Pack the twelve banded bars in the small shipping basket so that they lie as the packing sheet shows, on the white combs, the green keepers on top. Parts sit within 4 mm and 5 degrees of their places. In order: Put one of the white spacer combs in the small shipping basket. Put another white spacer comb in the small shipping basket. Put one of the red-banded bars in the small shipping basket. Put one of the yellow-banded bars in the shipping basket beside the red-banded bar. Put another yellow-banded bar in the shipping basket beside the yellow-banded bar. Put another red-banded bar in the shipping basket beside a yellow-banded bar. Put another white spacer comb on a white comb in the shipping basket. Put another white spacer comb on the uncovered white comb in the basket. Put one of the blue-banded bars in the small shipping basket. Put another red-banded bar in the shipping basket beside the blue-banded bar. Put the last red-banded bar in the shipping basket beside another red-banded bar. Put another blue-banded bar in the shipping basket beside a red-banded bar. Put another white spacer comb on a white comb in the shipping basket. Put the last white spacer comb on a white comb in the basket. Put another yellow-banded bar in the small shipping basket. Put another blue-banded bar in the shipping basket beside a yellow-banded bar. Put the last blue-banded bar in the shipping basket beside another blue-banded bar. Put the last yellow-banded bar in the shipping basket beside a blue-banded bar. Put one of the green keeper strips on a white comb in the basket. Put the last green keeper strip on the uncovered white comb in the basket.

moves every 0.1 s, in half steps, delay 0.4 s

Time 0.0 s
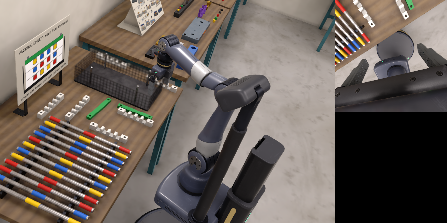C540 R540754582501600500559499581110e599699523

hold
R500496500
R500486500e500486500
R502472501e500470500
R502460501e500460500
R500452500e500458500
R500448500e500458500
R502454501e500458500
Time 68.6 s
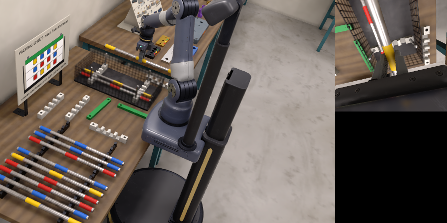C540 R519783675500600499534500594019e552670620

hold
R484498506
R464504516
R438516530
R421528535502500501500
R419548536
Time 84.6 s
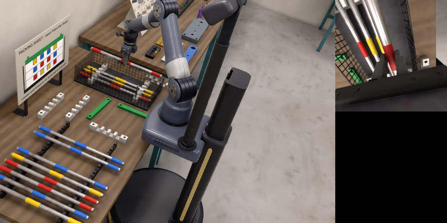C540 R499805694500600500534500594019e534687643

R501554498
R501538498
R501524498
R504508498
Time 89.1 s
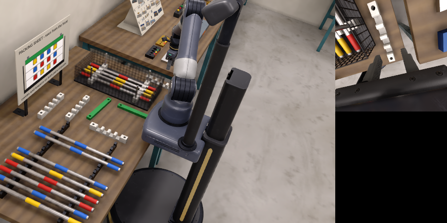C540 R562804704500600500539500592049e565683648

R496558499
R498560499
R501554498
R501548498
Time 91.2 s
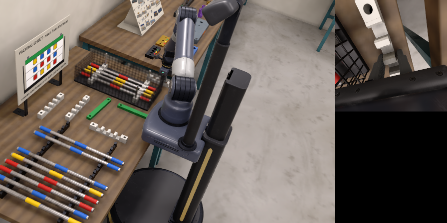C540 R558835705500600500538500592024e562702666

R501472498
R500448500
R498426499
R500428497
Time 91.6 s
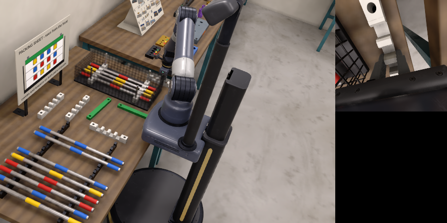C540 R558835705500600500538500592023e562702666

R500448497
R500472500
R500488500
hold
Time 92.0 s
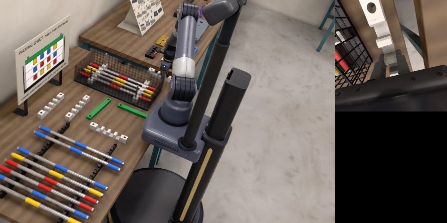C540 R558823705500600501538500592023e562695660

hold
hold
R500482497
R500462497500498500500
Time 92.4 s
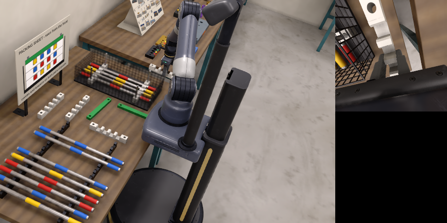C540 R558817705500600500538500592023e563690656

R497444498500488500500
R495432497500476500500
R492436494500468500500
R492448494500466500500
R489456495500464500500
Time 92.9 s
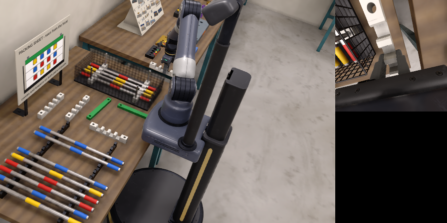C540 R558812705500600500537500593023e563688654

R487458494500464500500
R484458491500464500500
R480458491500464500500
R476462488500464500500
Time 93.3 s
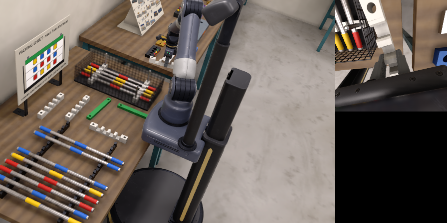C540 R556800704500600500513500599023e563682646

R475464487500464500500
R470468484500464500500
R465472483500464500500
R464478482500464500500
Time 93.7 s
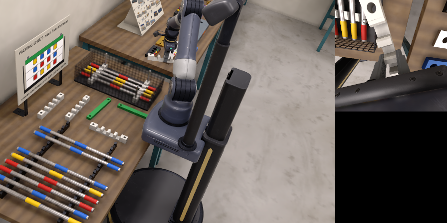C540 R552791702500600500486500599023e562678640

R462484481500464500500
R461488480500464500500
R461492480500466500500
R461496480500466500500
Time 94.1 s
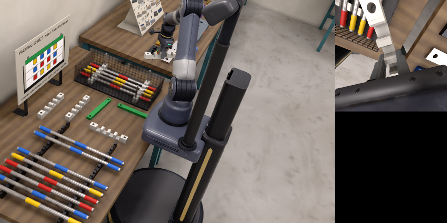C540 R546785699500600500460500591023e560675634

R459498481499464502500
R458500480499464502500
R458500480500464500500
R459498478502464501500
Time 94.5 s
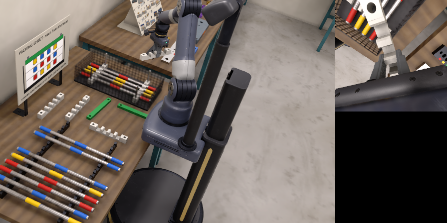C540 R537783695501600500437500577023e557673631

R459498478502464501500
R454498478500466500500
R451498475500470500500
R456498479499480502500
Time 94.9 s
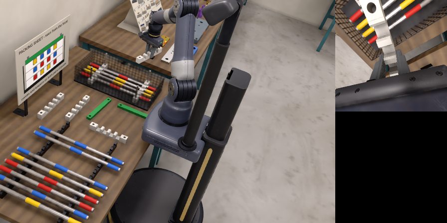C540 R528783691501600500418500557023e553673629

R470500484
R486500492500498500500
hold
hold
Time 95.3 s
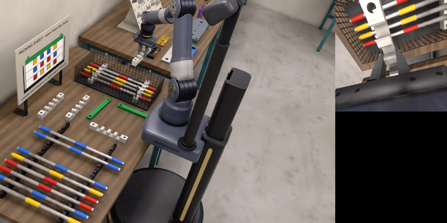C540 R518783686500600500407500536023e550673627

hold
R511502488
R522508472
R539518454
R550532442
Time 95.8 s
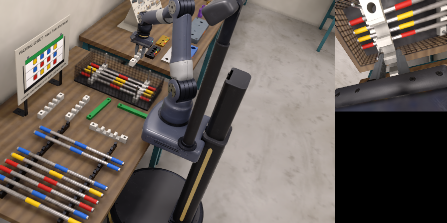C540 R515783685500600500406500534023e548673627

R548548446
R535562456
R519560477
R507550493
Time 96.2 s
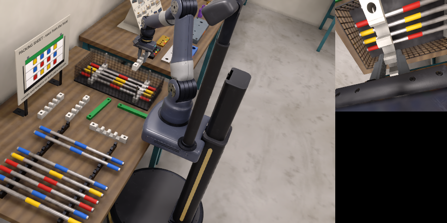C540 R521786677500600500406500534023e551671624

R503540500
R501532498
R501532498
R500540500
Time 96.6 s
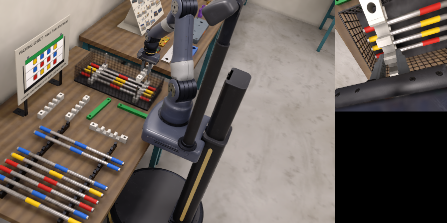C540 R527798670500600500406500534023e551672625

R500554500
R501562498
R501560498
R501554498
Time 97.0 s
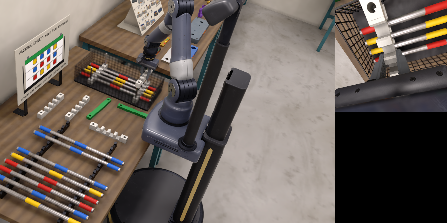C540 R527806670500600500406500534023e548675631

R500538500
R500526500
hold
R501502498
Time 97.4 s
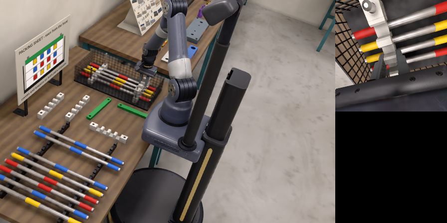C540 R527819670500600500406500534023e543682641

hold
hold
R500500500500500500515
R500500500500500500507
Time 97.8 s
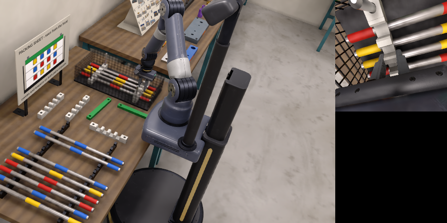C540 R527824670500600500406500534023e540686645

hold
hold
hold
hold
R503480500
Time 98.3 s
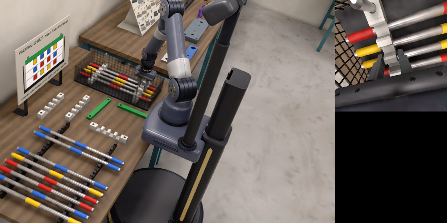C540 R527825670500600500406500534030e540686645

R498456499
R487430491
R471416479
R448422463
R427440451
R414458445
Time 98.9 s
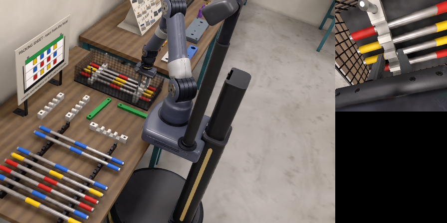C540 R527818670500600500406500534030e542683642

R411474442
R407484442
R405490440497502500500
R404496438
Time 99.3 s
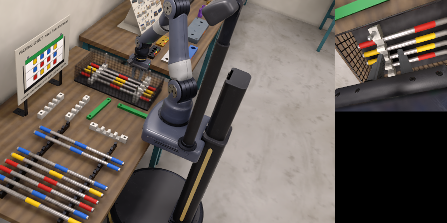C540 R514803661500600501406500534030e543674626

R404500438
R406500439
R406502439
R406502439
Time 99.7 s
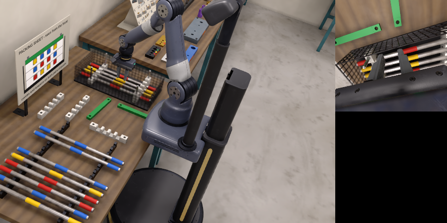C540 R494800649501600500406501535030e536674618

R408502440
R413500443
R422500450
R445500464
